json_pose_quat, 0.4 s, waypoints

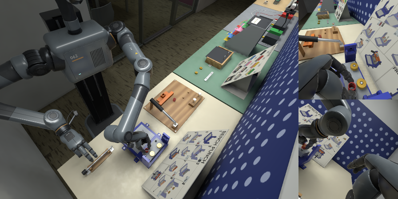R 480 -245 140, 49 8 -87, 86 13 50, 96, tips 17 -13 122, 29 106 123, 6 107 125, -13 40 67. L 628 -8 80, 55 -1 -84, 19 -97 13, 5, tips 16 -31 123, 25 -60 125, 6 -45 63, -14 -43 57. Base. Camera 821 -183 874, -44 40 -80, 64 77 4
{"right": {"position": [0.480, -0.245, 0.140], "rotation": [0.166, 0.631, 0.732, 0.195], "gripper": 0.096, "thumb": [0.017, -0.013, 0.122], "index": [0.029, 0.106, 0.123], "middle": [0.006, 0.107, 0.125], "ring": [-0.013, 0.040, 0.067]}, "left": {"position": [0.628, -0.008, 0.080], "rotation": [0.038, 0.952, 0.111, 0.282], "gripper": 0.005, "thumb": [0.016, -0.031, 0.123], "index": [0.025, -0.060, 0.125], "middle": [0.006, -0.045, 0.063], "ring": [-0.014, -0.043, 0.057]}, "base": [0.000, 0.000, 0.000]}

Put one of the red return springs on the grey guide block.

{"right": {"position": [0.480, -0.245, 0.139], "index": [0.029, 0.106, 0.124]}, "left": {"position": [0.628, -0.008, 0.074], "rotation": [0.038, 0.952, 0.110, 0.282], "gripper": 0.000, "thumb": [0.018, -0.040, 0.121], "index": [0.024, -0.051, 0.122], "ring": [-0.013, -0.043, 0.056]}}
